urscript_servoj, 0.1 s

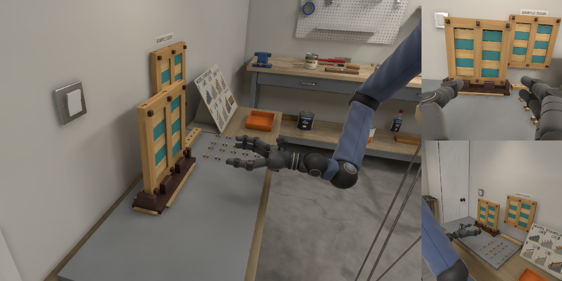R joints 13 44 -81 117 78 -17 108, 624 -201 152, 100 0 0, 0 -100 0, 119, tips 0 -72 177, 15 70 178, -15 70 178. Torso joints 881. Base. Camera 492 643 637, 23 -85 -46, -96 -28 4
servoj([0.2276, 0.7669, -1.4124, 2.0409, 1.3594, -0.2891, 1.8819])
rq_move(55)
set_thumb([0.000, -0.072, 0.177])
set_index([0.015, 0.070, 0.178])
set_middle([-0.015, 0.070, 0.178])
set_torso([0.881])
set_base([0.000, 0.000, 0.0000])

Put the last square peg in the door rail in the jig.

halt
